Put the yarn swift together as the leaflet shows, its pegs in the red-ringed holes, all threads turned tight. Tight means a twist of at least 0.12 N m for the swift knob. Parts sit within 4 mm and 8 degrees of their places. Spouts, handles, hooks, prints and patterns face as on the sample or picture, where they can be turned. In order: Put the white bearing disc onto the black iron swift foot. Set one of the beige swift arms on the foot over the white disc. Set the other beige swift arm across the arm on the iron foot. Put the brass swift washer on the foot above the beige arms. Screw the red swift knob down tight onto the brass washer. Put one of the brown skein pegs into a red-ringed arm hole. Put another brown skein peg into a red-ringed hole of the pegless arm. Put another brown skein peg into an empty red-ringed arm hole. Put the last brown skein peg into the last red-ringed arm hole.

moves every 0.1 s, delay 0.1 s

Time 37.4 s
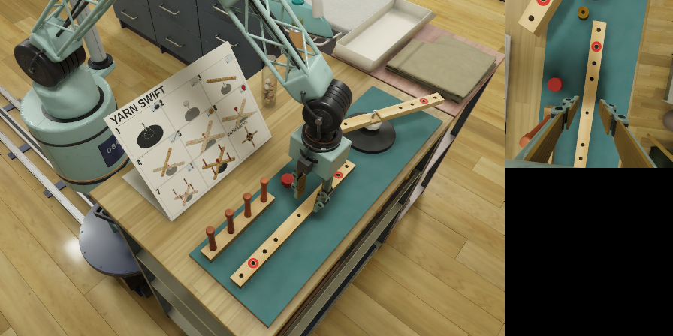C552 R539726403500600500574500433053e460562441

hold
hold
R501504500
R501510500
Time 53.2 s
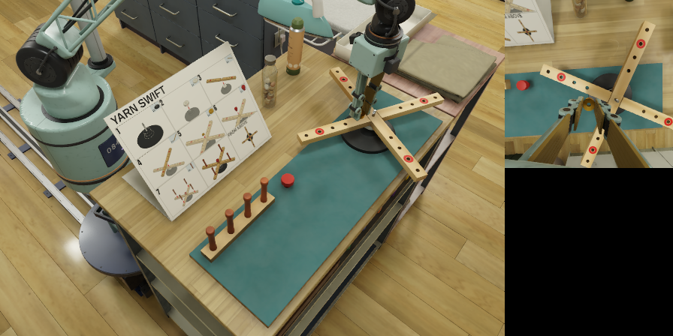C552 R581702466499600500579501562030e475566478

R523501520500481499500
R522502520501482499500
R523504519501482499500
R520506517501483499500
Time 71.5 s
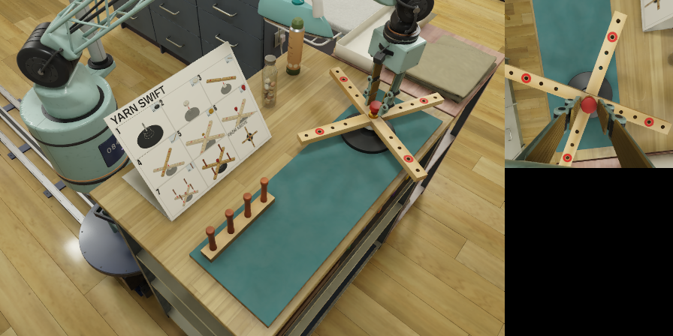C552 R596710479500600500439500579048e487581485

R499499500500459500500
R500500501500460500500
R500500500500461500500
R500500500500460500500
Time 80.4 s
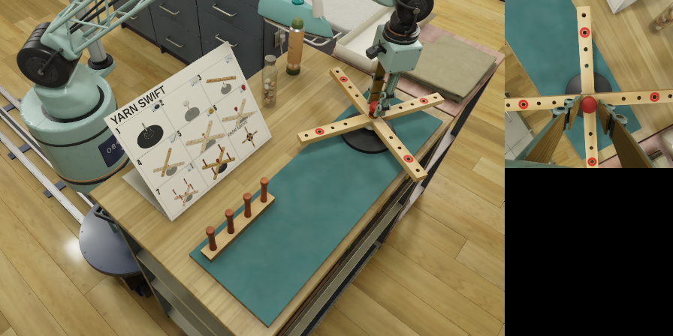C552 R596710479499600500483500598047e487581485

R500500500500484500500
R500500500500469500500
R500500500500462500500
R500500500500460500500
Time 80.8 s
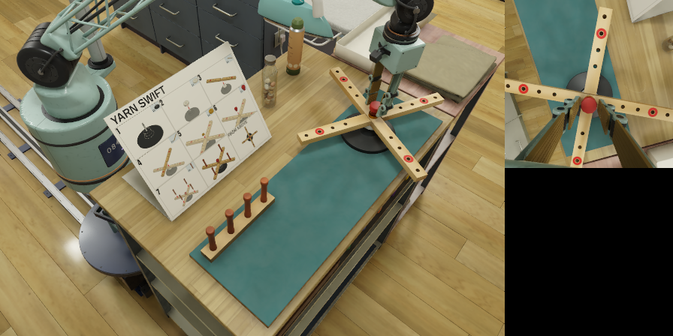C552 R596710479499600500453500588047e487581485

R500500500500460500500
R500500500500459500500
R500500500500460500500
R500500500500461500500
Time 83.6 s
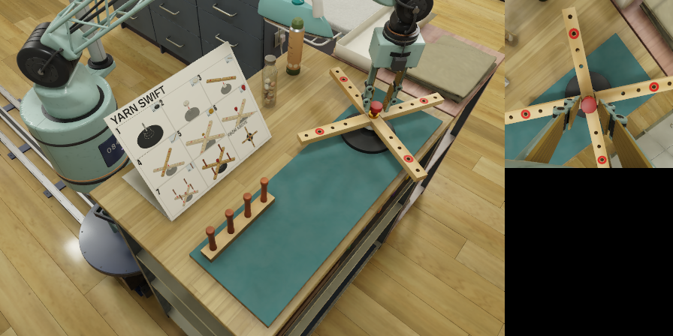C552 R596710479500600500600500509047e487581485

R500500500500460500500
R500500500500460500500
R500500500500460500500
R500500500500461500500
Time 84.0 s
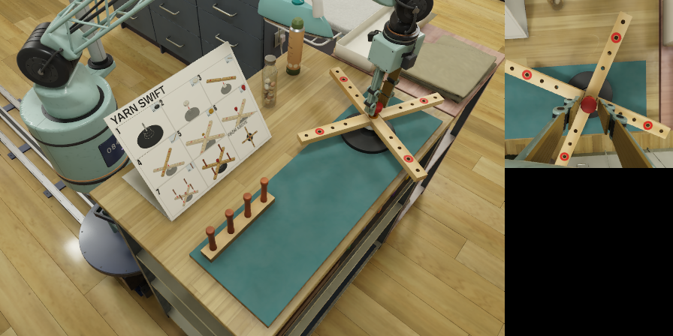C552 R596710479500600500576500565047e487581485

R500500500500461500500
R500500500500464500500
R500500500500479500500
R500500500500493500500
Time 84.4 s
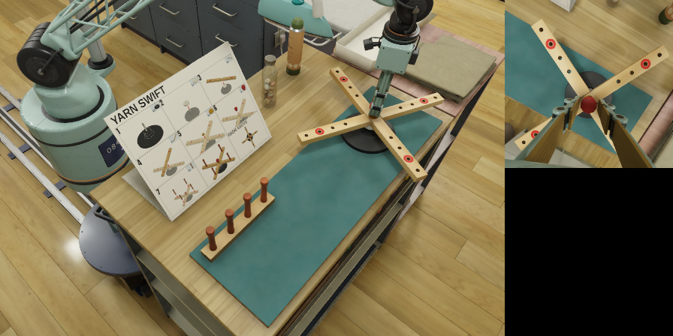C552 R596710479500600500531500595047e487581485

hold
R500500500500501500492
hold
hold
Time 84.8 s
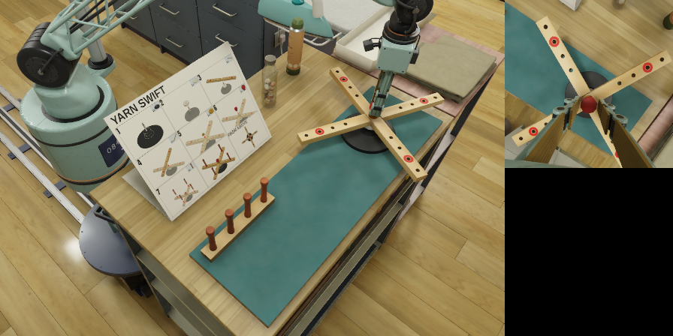C552 R596710479500600500529500596045e487581485

hold
R500500500500504500500
R500500500500519500500
R500500500500533500500
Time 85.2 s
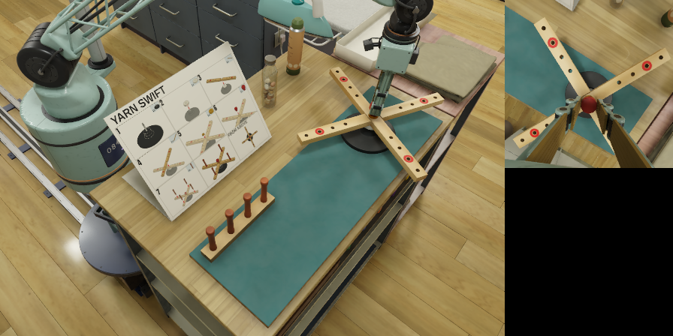C552 R596710479500600500535500594040e487581485

R500500500500539500500
R500500500500540500500
R500500500500540500500
R500500500500540500500
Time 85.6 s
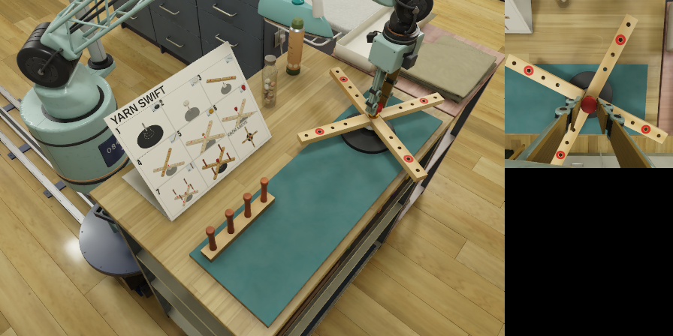C552 R596710479500600500581500559040e487581485

R500500500500540500500
R500500500500540500500
R500500500500540500500
R500500500500540500500
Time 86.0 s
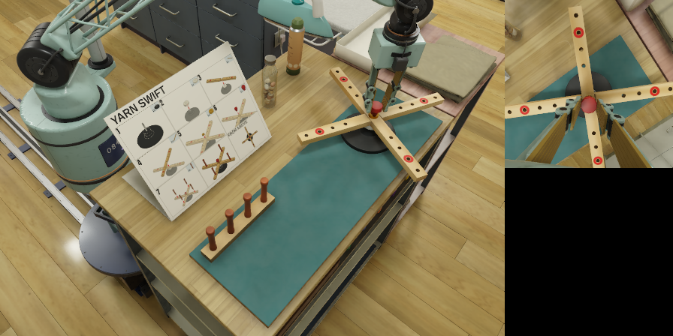C552 R596710479500600500600500501040e487581485

R500500500500540500500
R500500500500539500500
R500500500500540500500
R500500500500540500500
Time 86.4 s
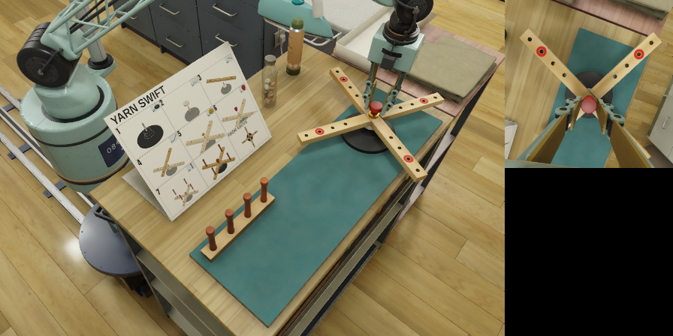C552 R596710479500600500582500443040e487581485

R500500500500540500500
R500500500500540500500
R500500500500540500500
R500500500500540500500
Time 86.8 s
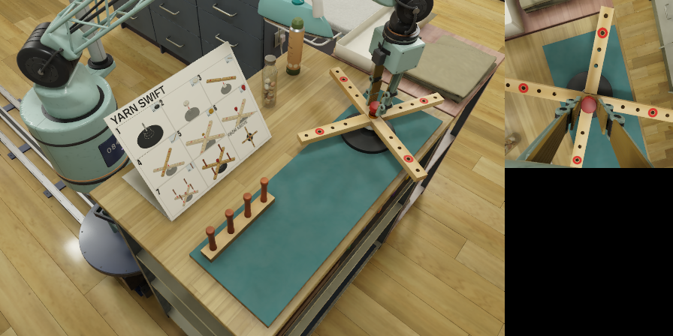C552 R596710479500600500534500406040e487581485

R500500500500540500500
R500500500500539500500
R500500500500539500500
R500500500500540500500
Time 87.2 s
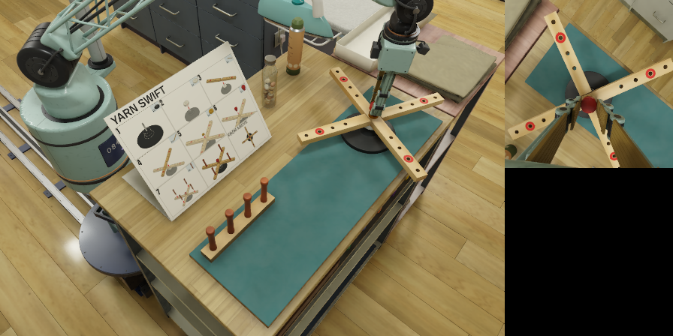C552 R596710479500600500474500403040e487581485

R500500500500540500500
R500500500500540500500
R500500500500540500500
R500500500500540500500
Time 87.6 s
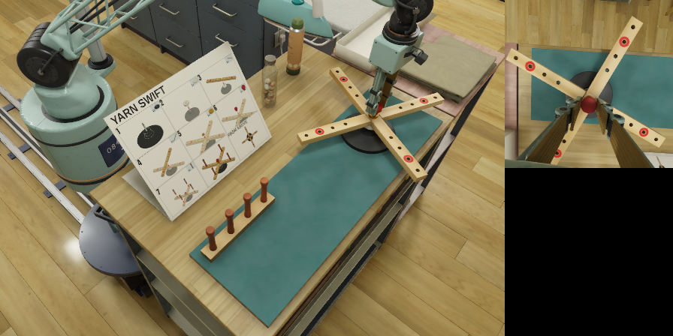C552 R596710479500600500423500437040e487581485

R500500500500540500500
R500500500500540500500
R500500500500539500500
R500500500500539500500
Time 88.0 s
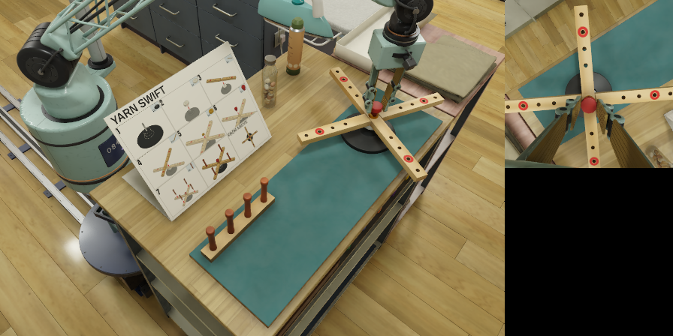C552 R596710479500600500400500493040e487581485

R500500500500540500500
R500500500500540500500
R500500500500540500500
R500500500500540500500
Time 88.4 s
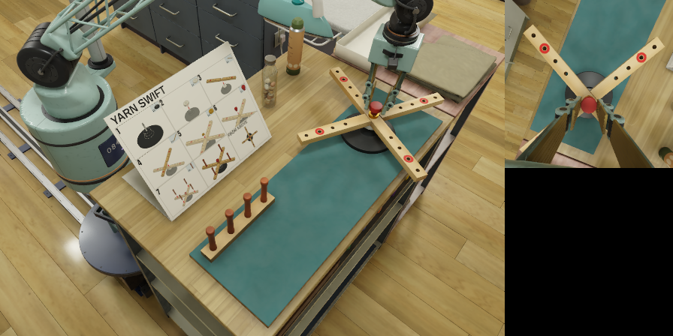C552 R596710479500600500414500551040e487581485

R500500500500540500500
R500500500500540500500
R500500500500540500500
R500500500500533500500
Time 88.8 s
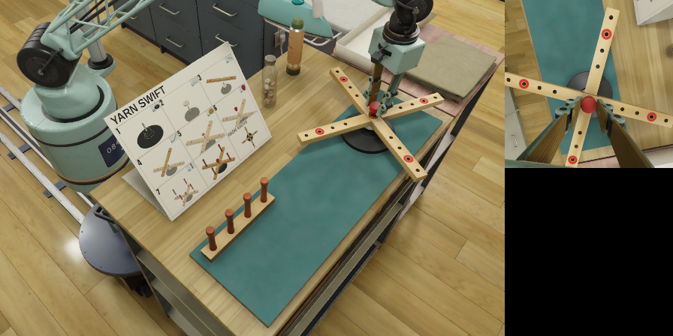C552 R596710479500600500460500592040e487581485

R500500500500518500500
hold
hold
R500500500500499500508
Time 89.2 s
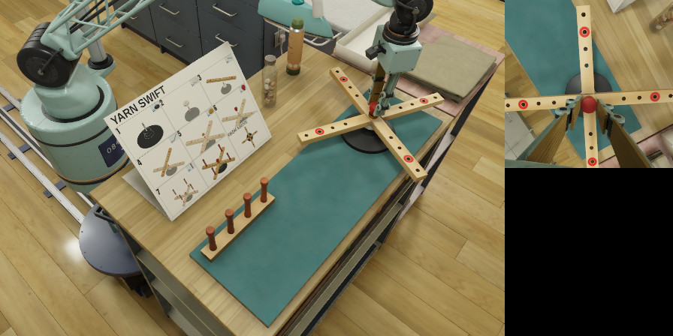C552 R596710479500600500483500599040e487581485

hold
hold
hold
R500500500500499500500
R500500500500486500500
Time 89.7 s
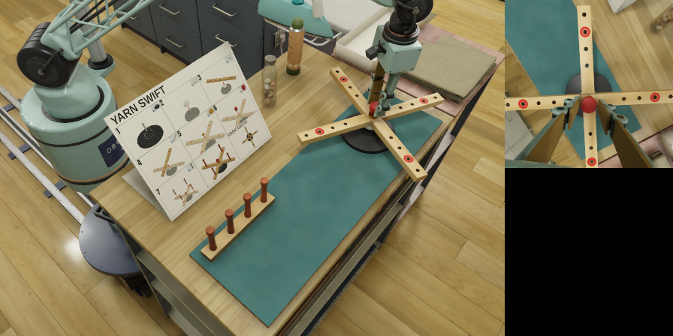C552 R596710479500600500482500598048e487581485

R500500500500470500500
R500500500500462500500
R500500500500460500500
R500500500500460500500
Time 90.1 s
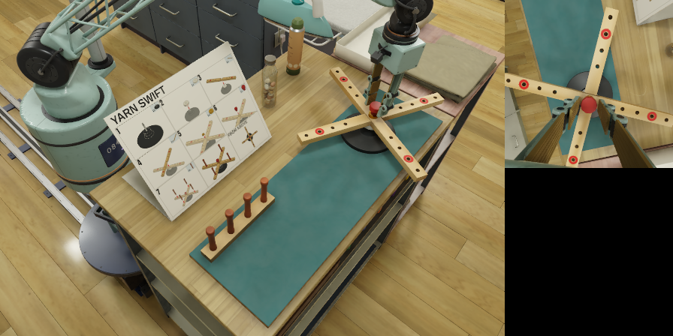C552 R596710479500600500447500585048e487581485

R500500500500460500500
R500500500500460500500
R500500500500460500500
R500500500500461500500
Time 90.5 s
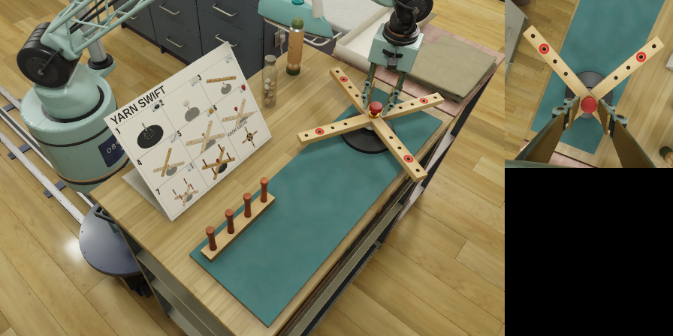C552 R596710479500600500408500539048e487581485

R500500500500461500500
R500500500500460500500
R500500500500460500500
R500500500500460500500
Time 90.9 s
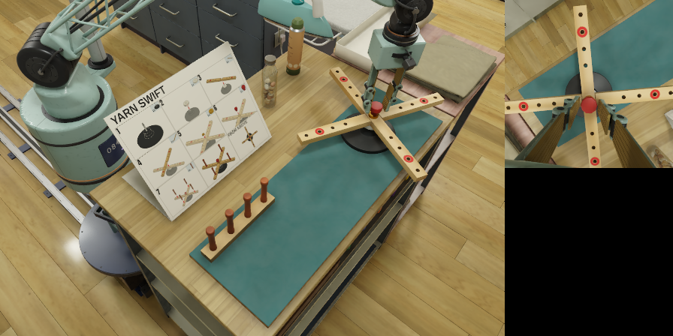C552 R596710479500600500402500479048e487581485

R500500500500461500500
R500500500500461500500
R500500500500460500500
R500500500500471500500
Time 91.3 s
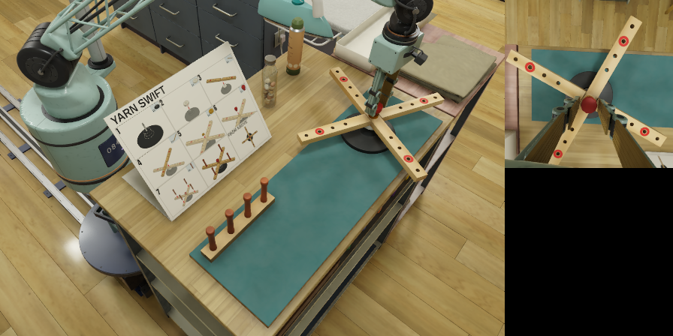C552 R596710479500600500432500427048e487581485

R500500500500487500500
hold
R500500500500501500491
hold
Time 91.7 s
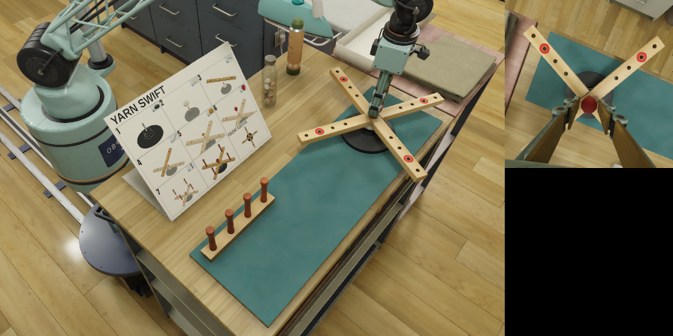C552 R596710479500600500454500411048e487581485

hold
hold
hold
R500500500499510500500
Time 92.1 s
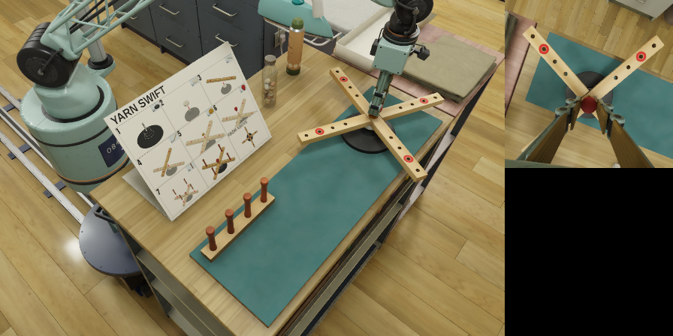C552 R596710479500600500454500411040e487581485

R500500500500526500500
R500500500500537500500
R500500500500540500500
R500500500500539500500
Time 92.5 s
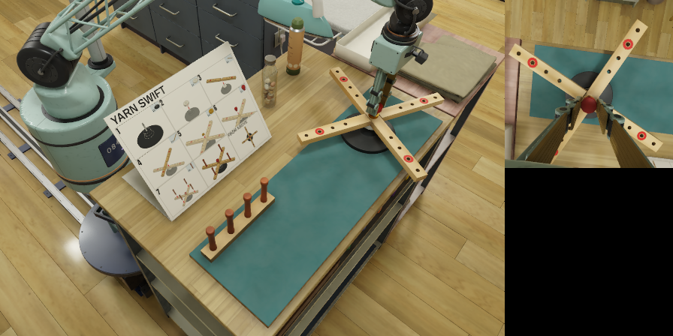C552 R596710479500600500427500432040e487581485

R500500500500539500500
R500500500500539500500
R500500500500539500500
R500500500500539500500
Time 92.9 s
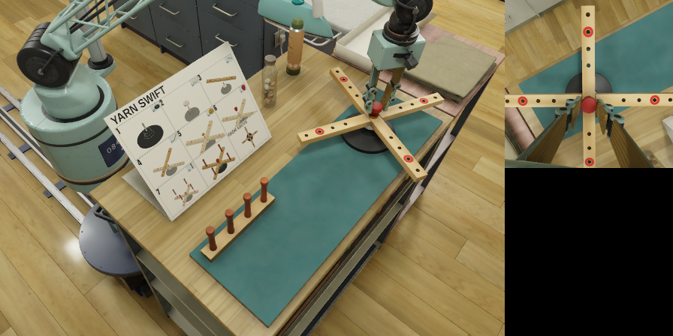C552 R596710479500600500401500486040e487581485

R500500500500539500500
R500500500500540500500
R500500500500540500500
R500501500500540500500
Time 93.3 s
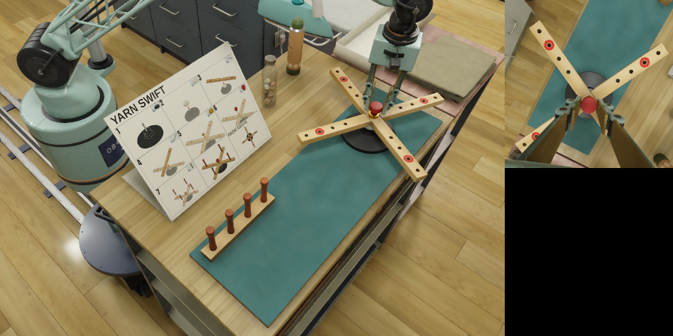C552 R596710479500600500410500544040e487581485

R500501500500540500500
R500501500500540500500
R499501500500537499503
R499501500500523500500
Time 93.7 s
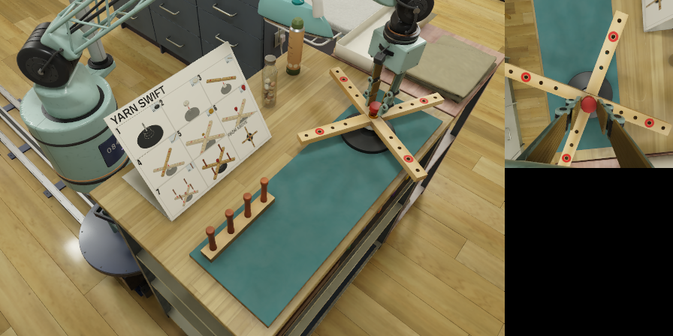C552 R596710479499600500451500587040e487582485

R499501500500509500500
hold
hold
R501500500500500500494
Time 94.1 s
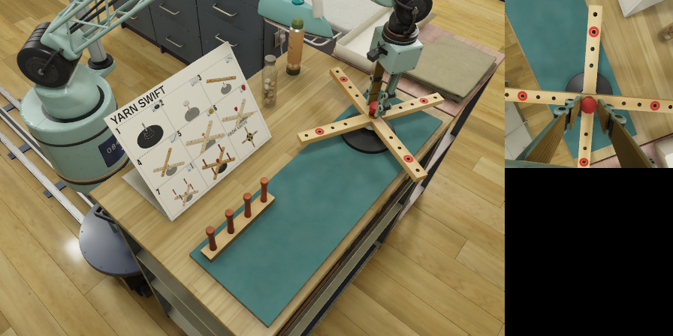C552 R596711479500600500470500595043e487581485

hold
hold
hold
hold
R500500500500503500497
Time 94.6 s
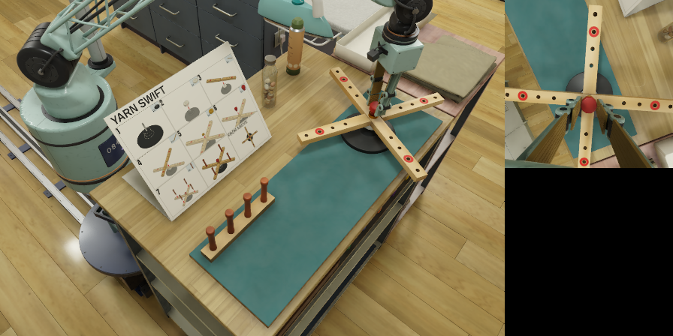C552 R596711479500600499470500595039e487581485

R500500500500507500500
R500500500501509500500
R500500500501510500500
hold
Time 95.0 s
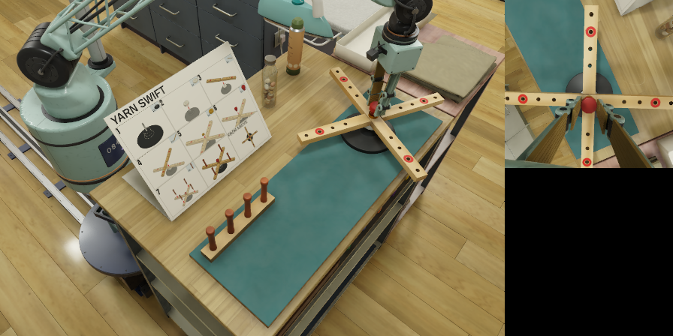C552 R596711479500600500476500597039e487581485

R500499501500504500500
hold
hold
R500499500500503500515
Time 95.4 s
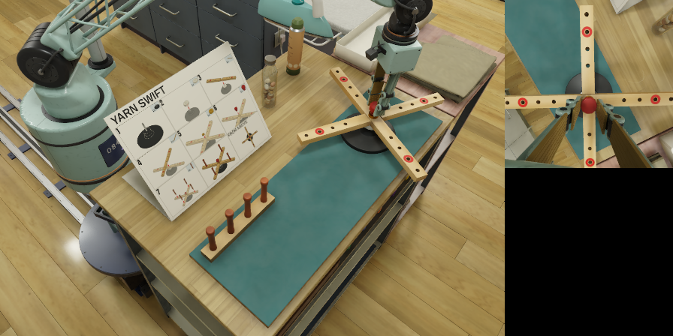C552 R596711479500600500480500598039e487581485

hold
hold
hold
hold
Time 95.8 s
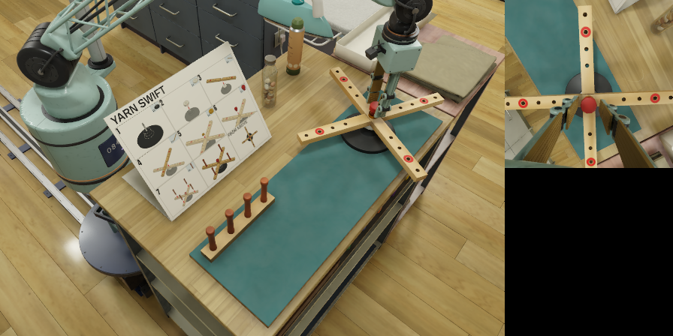C552 R596710479500600500481500598054e487581485

hold
R500497500
R500491500
R496482497500498500484
R490473491500494500500
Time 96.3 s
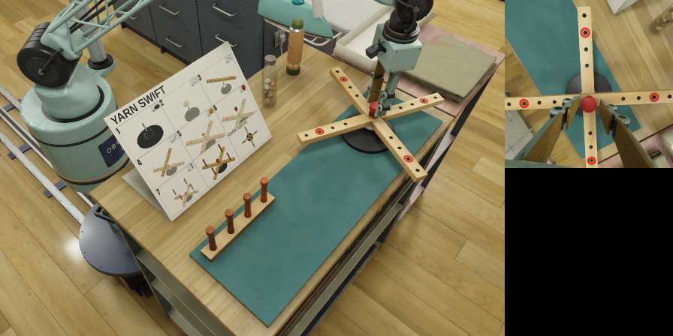C552 R596709479500600500482500598054e487580485

R480474484500490500500
R470486476500486501500
R465495472500483501500
R464498470501482501500
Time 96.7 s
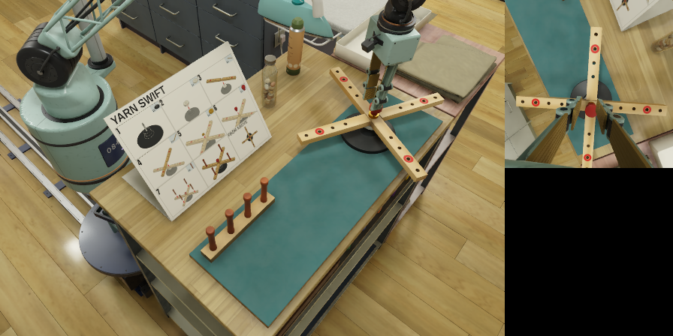C552 R588700473500600499468501595038e479570482

R463497471500481501500
R463498471500482501500
R463498471500482502500
R463497469499482502500
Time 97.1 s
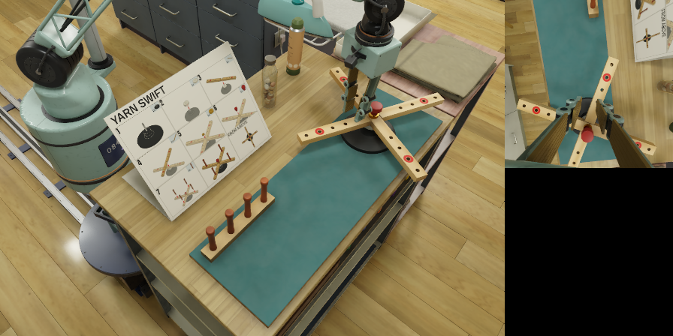C552 R572699460501600500443500582038e467559475

R464498471499482502500
R464497471499482502500
R464498470499482501500
R463498470500482501500
